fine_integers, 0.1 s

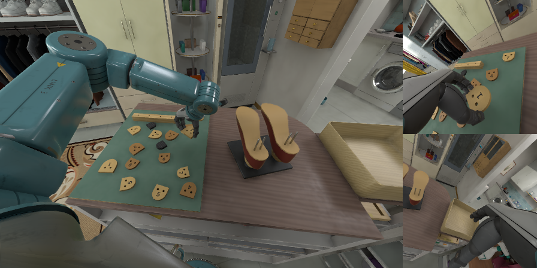R 420 -379 403, 0 0 -100, 100 0 0, 96, tips 15 -12 123, 21 106 124, 4 106 125. L 489 274 111, 0 0 -100, -26 -96 0, 53, tips 15 -11 124, 24 -80 125, 7 -80 125. Base. Head 27 45. Camera 132 37 512, 64 32 -70, 45 -89 0
41952,-37877,40329,-22218,-22190,0,9600,1504,-1200,12308,2122,10562,12426,404,10631,12533,48921,27363,11103,31121,-4168,43,5349,1535,-1145,12431,2357,-7992,12542,671,-7997,12494,0,0,0,4634,7781

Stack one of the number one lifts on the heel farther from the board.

41948,-37914,40304,-22224,-22189,4,9600,1500,-1198,12309,2123,10560,12426,403,10630,12534,49948,24858,14803,30235,-8457,39,3890,1598,-2210,12344,2380,-7459,12529,656,-7421,12406,-2,-1,0,4610,7775
